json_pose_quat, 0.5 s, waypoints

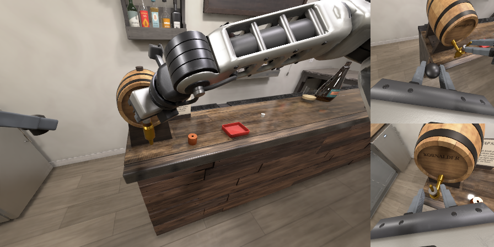R 439 -11 189, 67 36 -66, 47 -88 0, 40. L 391 181 226, 66 -37 -66, -50 -87 -1, 32. Base. Head -17 33. Camera 126 -25 351, 80 -24 -54, -29 -96 0
{"right": {"position": [0.439, -0.011, 0.189], "rotation": [0.099, -0.882, -0.224, -0.403], "gripper": 0.040}, "left": {"position": [0.391, 0.181, 0.226], "rotation": [0.104, 0.879, -0.235, 0.402], "gripper": 0.032}, "base": [0.000, 0.000, 0.000], "head": [-0.291, 0.575]}

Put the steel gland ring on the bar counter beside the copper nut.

{"right": {"position": [0.446, -0.007, 0.179], "rotation": [0.100, -0.881, -0.224, -0.404]}, "left": {"position": [0.392, 0.181, 0.226], "rotation": [0.109, 0.879, -0.234, 0.402], "gripper": 0.023}, "base": [-0.001, 0.000, 0.000]}
